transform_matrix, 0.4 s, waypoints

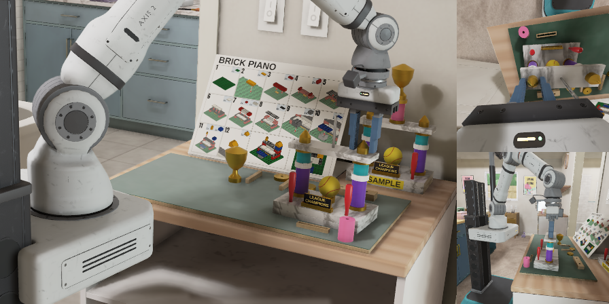R 531 -325 170, 1 0 -100, -10 99 0, 29. Base. Camera -814 -917 568, 79 54 -28, 57 -82 5
matrix: -0.995 -0.103 0.009 0.531 -0.103 0.995 0.002 -0.325 -0.009 0.001 -1.000 0.170; gripper: 0.029
base: 0.000 0.000 0.000

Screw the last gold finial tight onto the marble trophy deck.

matrix: -0.441 -0.897 0.007 0.531 -0.897 0.441 0.000 -0.325 -0.003 -0.007 -1.000 0.170
base: 0.001 0.000 0.000
